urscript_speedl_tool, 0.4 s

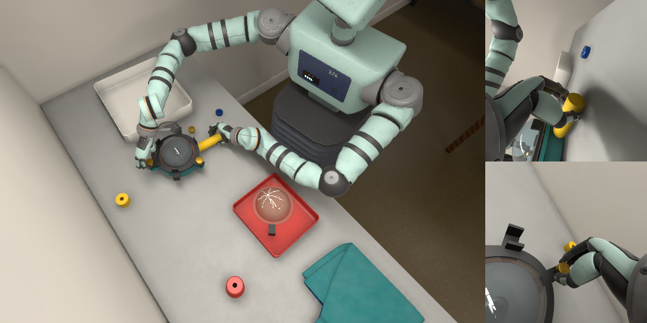R -301 893 485, 1 100 1, -50 1 -87, 18, tips 12 24 104, 18 54 106, 3 55 106. L -93 955 622, -54 84 -1, 56 35 -75, 25, tips 14 -20 104, 20 -58 105, 6 -58 105. Base. Camera 979, 1 88 48, 100 -1 0

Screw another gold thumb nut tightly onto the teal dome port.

speedl(in_tool([0.000, 0.003, 0.001, 0.00, 0.01, 2.00]), a=5) # right
rq_move(243) # right
set_thumb([0.000, 0.000, 0.000]) # right
set_index([0.000, 0.000, 0.000]) # right
set_middle([0.000, 0.000, 0.000]) # right
speedl(in_tool([0.000, 0.000, 0.000, 0.00, 0.00, 0.00]), a=5) # left
rq_move(222) # left
set_thumb([0.000, 0.000, 0.000]) # left
set_index([0.000, 0.000, 0.000]) # left
set_middle([0.000, 0.000, 0.000]) # left
set_base([0.000, 0.000, 0.000])
